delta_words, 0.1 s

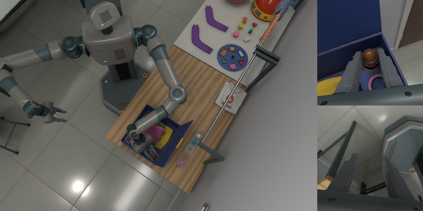R -620 1473 381, 34 94 6, -17 0 98, 51. L -10 1486 115, 48 71 -52, -73 -1 -68, 33. Base. Camera 1586, 1 95 30, 100 -1 0

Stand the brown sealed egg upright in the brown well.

R down 1 tipaway 0 L down 6 tipaway 0 close 3 B500500500
